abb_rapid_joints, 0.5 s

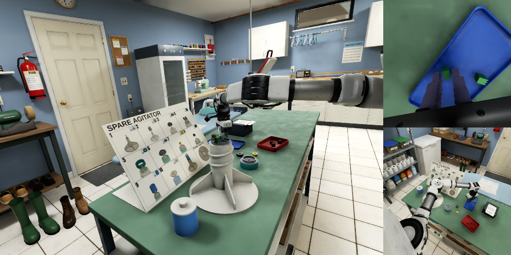R joints -41 95 106 74 80 76 -99, 853 54 26, 0 0 -100, 92 -38 0, 18. Torso joints 682. Base. Camera 155 719 403, 80 -53 -29, -57 -81 -9
MoveAbsJ [-40.7,95.5,105.6,74.2,80.3,76.4,-99.2], vmax, fine, tool0;
g_MoveTo 18.0;
Set_torso [681.9];
Set_base [0.0,0.0,0.0];

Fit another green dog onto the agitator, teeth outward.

MoveAbsJ [-41.1,96.8,104.8,74.8,79.4,77.5,-99.2], vmax, fine, tool0;
g_MoveTo 7.6;
Set_base [0.0,0.1,0.0];
